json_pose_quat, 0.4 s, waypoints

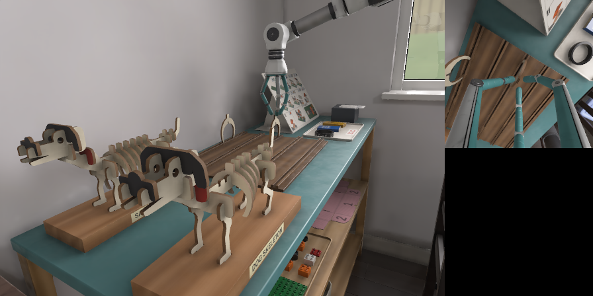R 319 -718 123, 0 0 -100, -88 48 0, 22, tips 0 -17 199, 15 9 199, -15 9 200. Base. Camera 471 459 342, 6 -95 -29, -100 -4 -5
{"arm": {"position": [0.319, -0.718, 0.123], "rotation": [0.001, -0.510, 0.860, 0.002], "gripper": 0.022, "thumb": [0.000, -0.017, 0.199], "index": [0.015, 0.009, 0.199], "middle": [-0.015, 0.009, 0.200]}, "base": [0.000, 0.000, 0.000]}

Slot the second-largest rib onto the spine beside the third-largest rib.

{"arm": {"position": [0.319, -0.718, 0.109], "rotation": [-0.002, -0.510, 0.860, 0.003], "thumb": [0.000, -0.018, 0.199], "middle": [-0.015, 0.009, 0.199]}}
